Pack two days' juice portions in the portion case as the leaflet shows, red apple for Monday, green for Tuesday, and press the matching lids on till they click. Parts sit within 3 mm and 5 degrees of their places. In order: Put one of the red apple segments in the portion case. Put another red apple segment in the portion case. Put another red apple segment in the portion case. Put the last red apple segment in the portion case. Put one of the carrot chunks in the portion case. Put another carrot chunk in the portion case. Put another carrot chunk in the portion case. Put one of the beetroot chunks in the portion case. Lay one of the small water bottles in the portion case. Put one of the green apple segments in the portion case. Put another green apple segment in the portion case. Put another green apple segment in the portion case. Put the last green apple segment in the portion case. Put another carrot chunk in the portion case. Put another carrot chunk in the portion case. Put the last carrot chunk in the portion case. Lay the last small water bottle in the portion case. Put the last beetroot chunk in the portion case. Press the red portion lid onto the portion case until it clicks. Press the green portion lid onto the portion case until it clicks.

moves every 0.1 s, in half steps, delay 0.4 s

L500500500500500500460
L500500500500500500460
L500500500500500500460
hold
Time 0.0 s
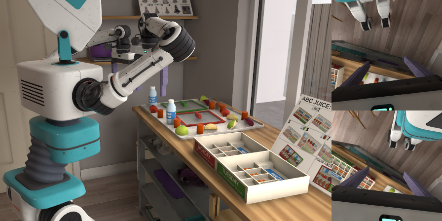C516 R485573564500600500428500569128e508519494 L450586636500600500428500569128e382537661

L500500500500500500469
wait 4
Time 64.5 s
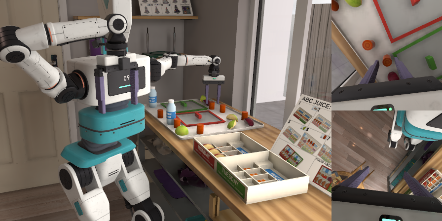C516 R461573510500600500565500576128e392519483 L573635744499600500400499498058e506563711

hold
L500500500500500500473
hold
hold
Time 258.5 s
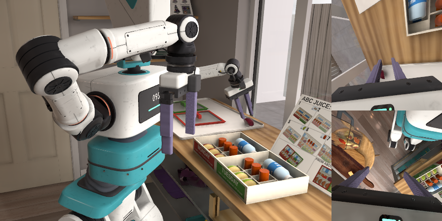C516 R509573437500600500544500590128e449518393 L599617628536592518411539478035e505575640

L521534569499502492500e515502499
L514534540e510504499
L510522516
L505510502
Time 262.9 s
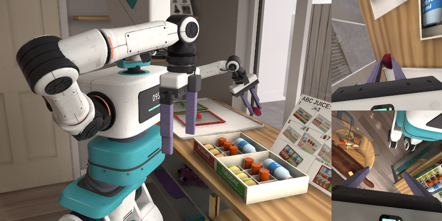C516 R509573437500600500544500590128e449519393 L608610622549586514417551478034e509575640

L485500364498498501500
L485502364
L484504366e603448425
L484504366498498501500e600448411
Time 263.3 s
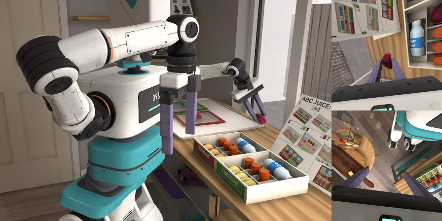C516 R509573437500600500544500590128e449519393 L605609592549586514417551477034e523568637

L486504365e595450394
L486508365e584460380
L486508365498500501500e572472370
L483510364e558480366
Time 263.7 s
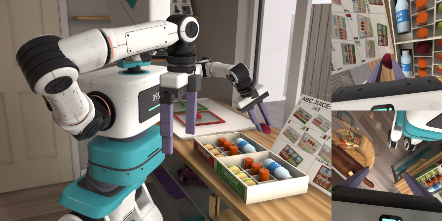C516 R509573437500600500544500590128e449518393 L601610562548586515417550476034e547557623

L484514366498500501500e544488362
L486524378e530502371
L488534396497500499500e517512390
L492540427e508516425
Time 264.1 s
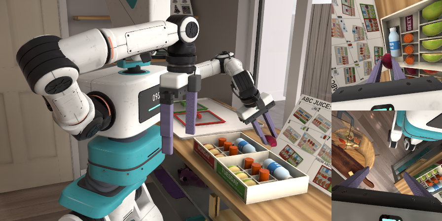C516 R509573437500600500544500590128e449518393 L598612532547587516417550474034e566548597

L496540457
L500528481
L501514496500500500500
hold
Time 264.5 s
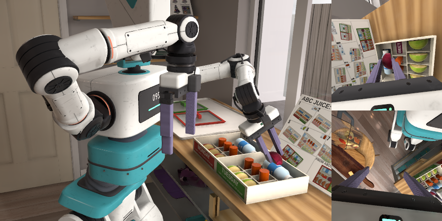C516 R509573436500600500544500590128e449518393 L594617505547587516417550473034e573548568

hold
hold
L501512502
L501526502
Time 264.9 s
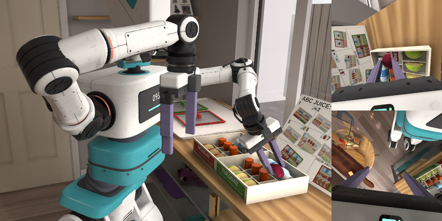C516 R509573437500600500544500590128e449519393 L593623499547587515418550473034e573551562

L501544502499500498500
L500556500
L500554500
L500542500
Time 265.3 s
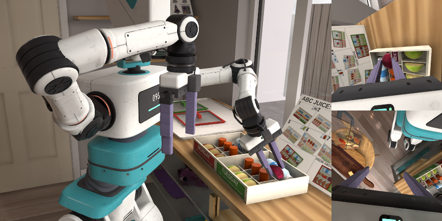C516 R509573437500600500544500590128e449519393 L593625500547587516418550473034e573551562

L500528500
L500516500
L500506500
hold
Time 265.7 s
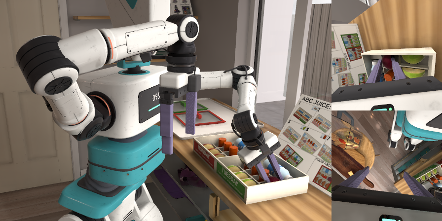C516 R509573437500600500544500590128e449519393 L594635500548586516418550473034e574557561

hold
L500500500500500500510
L500500500500500500504
hold
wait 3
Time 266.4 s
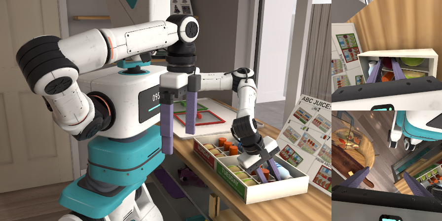C516 R509573437500600500544500590128e449519393 L594640500548586515418550473034e574559560

hold
hold
L495492498
L490480495
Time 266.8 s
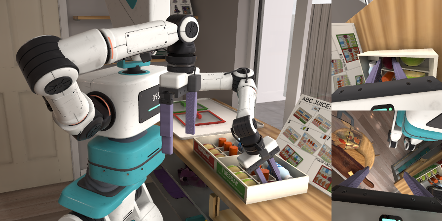C516 R509573437500600500544500590128e449519393 L594639500548586515418550473038e574559560

L478454493
L470434491
L479432501501500502500
L495442516504500505500
L507460546507498508500
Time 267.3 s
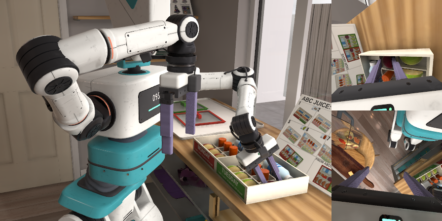C516 R509573437500600500544500590128e449519393 L592636499548586515418550473038e574558560

L513478574509496514500
L512488604512494521500e491486585
L511488625513494525500
L508490635511494526500
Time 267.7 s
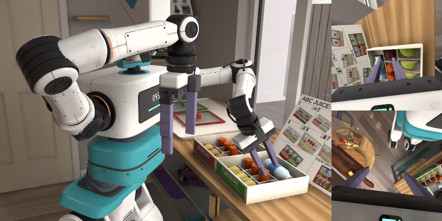C516 R509573436500600500544500590128e449519393 L589622501546587516417549474038e573552561

L504494636508496525500
L502494635505496526500
L497494634502496525500
L493494634500496523500
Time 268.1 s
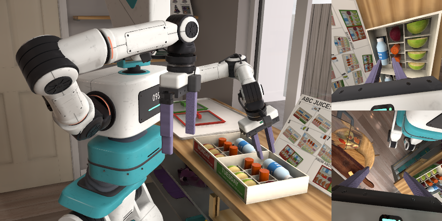C516 R509573436500600500544500590128e449519393 L591619525531592525411537474038e571549580

L489496635499498522500
L486496632496498520500
L481498631496496518500
L477498630493498517500
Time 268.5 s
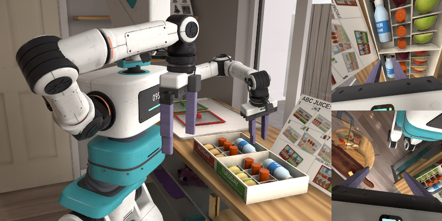C516 R509573437500600500544500590128e449519393 L591618555512595527406520472038e562553605

L474500629493498515500
L473500630491498511500
L470500629491498510500
L467502625490498508500e425532528
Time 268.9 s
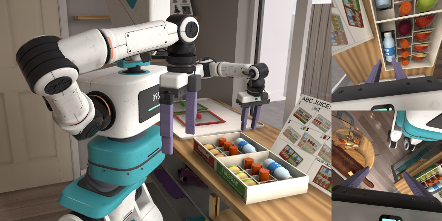C516 R509573437500600500544500590128e449519393 L588617585497597523405504470038e545559625

L462504625489500506500e428518525
L460506624491500503500e429496520
L456504625492500501500e432478517
L455504623490500497500e431464513
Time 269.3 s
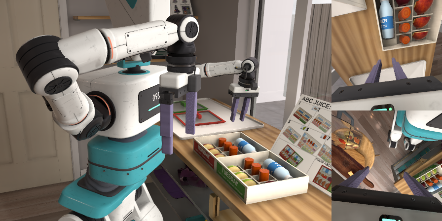C516 R509573437500600500544500590128e449519393 L581617614488598514405493469038e526566636

Re499496498 L451506622492500496500e437454507
L450506619494500494500e448460503
L445506618496500493500e456480500
L443510617499500490500e458500500
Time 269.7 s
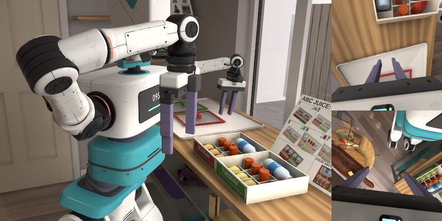C516 R509573437500600500544500590128e449519393 L573618638486599506406488469038e510566641

L440516614501500489500e464508500
L442526602501502489500
L448534588501502491500
L464540561502502493500
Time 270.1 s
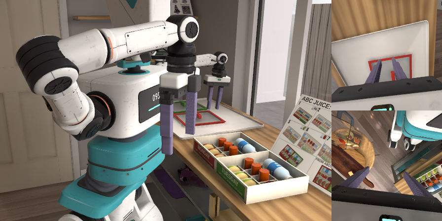C516 R509573436500600500544500590128e449519393 L560620668491600499405491469038e498559642

L480538534502502495500
L492528513
L499514503
hold
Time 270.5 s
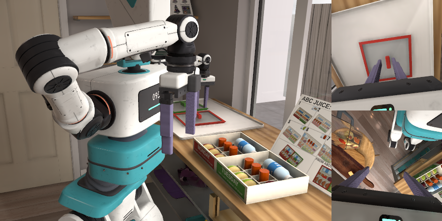C516 R509573437500600500544500590128e449518392 L548626689498600499405498470038e492561642

L502502499
hold
hold
L501504502
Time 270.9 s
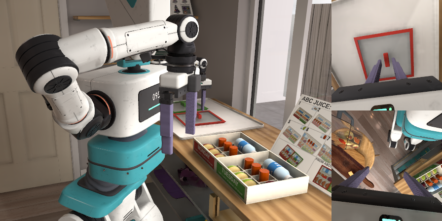C516 R509573437500600500544500590128e449518392 L546631692500600500404500470038e491563642

L499508504
L499510504500498500500
L501512504
L501520502
L500528500
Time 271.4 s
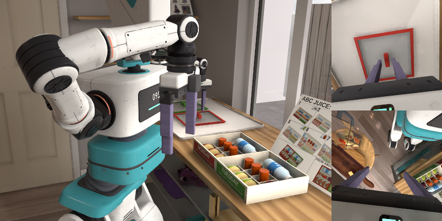C516 R509573436500600500544500590128e449518393 L546631693500600500404500470038e491563642

L500528500e503516501
L500524500e503516501
L500516500
L500510500
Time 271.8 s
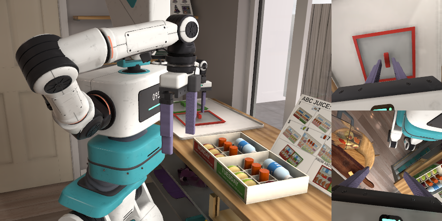C516 R509573437500600500544500590128e449518393 L547633693500600500405500470038e492564642

hold
hold
hold
L500500500500500500462
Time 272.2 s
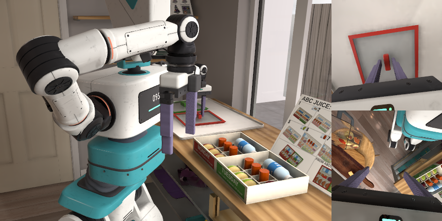C516 R509573437500600500544500590128e449519393 L546640693500600500405500470038e492567642

hold
hold
hold
hold
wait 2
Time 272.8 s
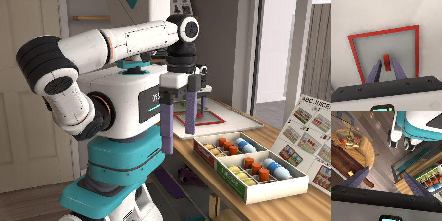C516 R509573437500600500544500590128e449519393 L546640693500600500405500470034e492567642

hold
L500492500
L500478500
L499450498
L499422492
L504400469500498500500e483470500
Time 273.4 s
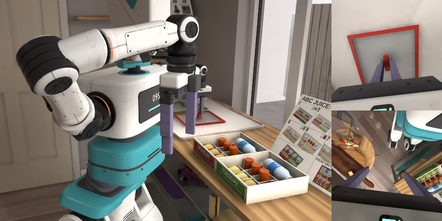C516 R509573437500600500544500590128e449519393 L546640693500600500405500470019e493567642

L508392444500496500500
L514406413500494500500
L517428384500494500500e461460490
L520456368498494501500
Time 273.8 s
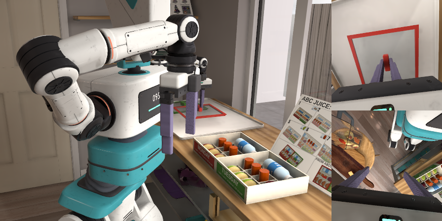C516 R509573437500600500544500590128e449519393 L547627692500600500405500469019e491562642

L520478360496492501500
L522490359496492501500
L522494361497492499500
L522496359497492499500e514502504
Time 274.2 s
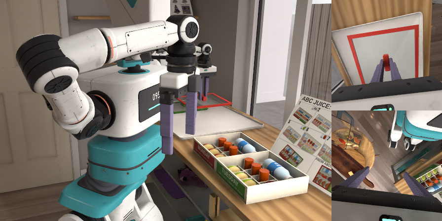C516 R509573437500600500544500590128e449518393 L550608671500600502406501465019e483555640

L522498359496492499500e530504507
L524502359496492499500e550514510
L524504359496490501500e567512511
L524502359498492501500e585510509
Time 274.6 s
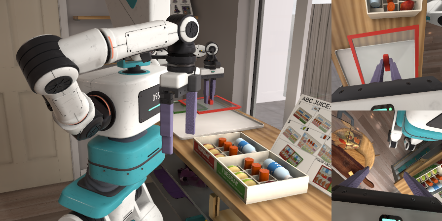C516 R509573437500600500544500590128e449518393 L554605640500600502409501459019e480552639

L522504359498492501500
L522508359496492499500
L524512359496492499500
L524514359496492501500
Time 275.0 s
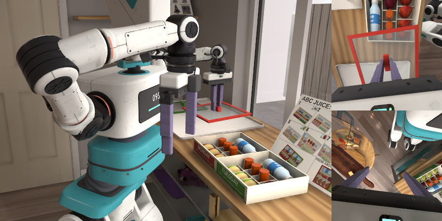C516 R509573437500600500544500590128e449519393 L559605610500600502412500453019e491553641

L520516362498492501500
L518516380497492499500
L514514404497494499500
L508510442
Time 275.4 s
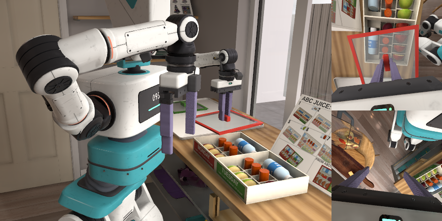C516 R509573437500600500544500590128e449518393 L563607579500600501415501448019e516556639

L505506471e523504481
hold
hold
hold
